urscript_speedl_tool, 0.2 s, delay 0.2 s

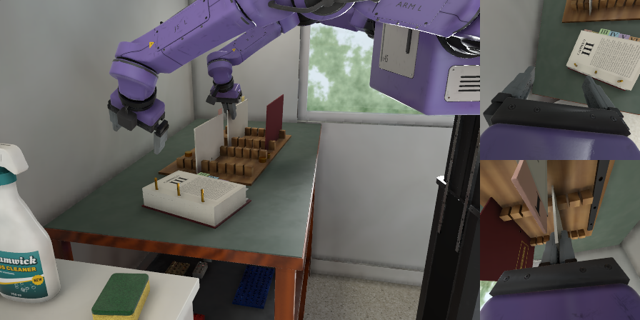R -36 312 1364, 15 88 44, -94 0 34, 8. L -223 227 810, -21 76 62, 87 44 -24, 94. Base. Camera 436, 0 34 94, 100 1 0

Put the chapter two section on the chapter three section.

speedl(in_tool([-0.084, 0.001, -0.187, 0.00, 0.00, 0.00]), a=5) # right
rq_move(255) # right
speedl(in_tool([0.000, 0.000, 0.000, 0.00, 0.00, 0.00]), a=5) # left
rq_move(0) # left
set_base([0.000, 0.000, 0.00])
